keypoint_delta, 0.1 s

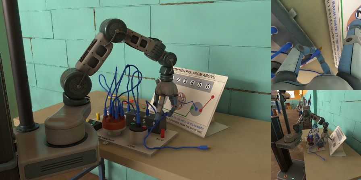R 138 452 1195, -2 100 -4, 91 0 -42, 12, tips 0 -16 156, 123 0 139, 0 15 157, -123 0 139. Base. Camera 529, -1 27 96, 100 2 0

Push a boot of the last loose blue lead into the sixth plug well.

R500499500511500495489500505t500508497i493500506m500487493r507500506 B500500500
